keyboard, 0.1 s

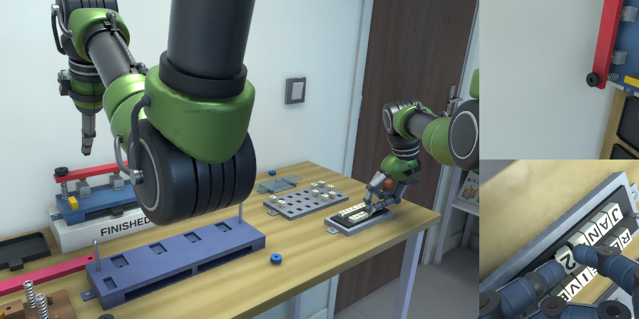R 349 427 860, -43 90 -2, -90 -43 -11, 0, tips 0 -4 143, 12 19 146, -12 -22 98. L -312 168 723, -48 55 68, 32 83 -45, 126, tips 0 75 145, 12 -74 147, -12 -74 147. Base. Camera 471, 1 34 94, 100 -2 0

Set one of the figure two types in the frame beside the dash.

R> a2 f1 w1 k1 l4
